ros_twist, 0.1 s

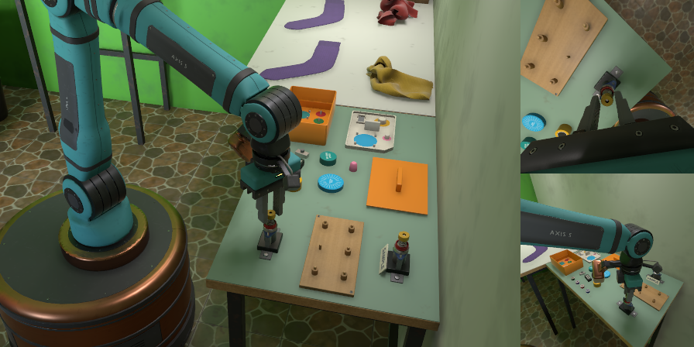R 607 -296 85, 0 0 -100, -67 -74 0, 27. Camera 734 -1123 804, -14 79 -60, 98 18 0

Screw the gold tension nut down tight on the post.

twist: {linear: {x: 0.000, y: 0.000, z: 0.000}, angular: {x: 0.00, y: 0.00, z: 0.00}}
gripper: {position: 0.017}
